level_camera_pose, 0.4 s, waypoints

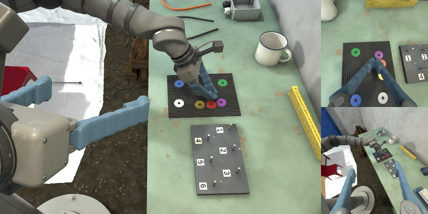R -99 279 212, 25 62 74, 95 -3 -30, 124. L 134 671 519, 52 85 -12, -21 0 -98, 0. Camera 692, -3 82 58, 100 3 0
R475570303525562574595497470124 L534668380552585488479500402000

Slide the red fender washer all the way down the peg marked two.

L534669375551585488477500403000
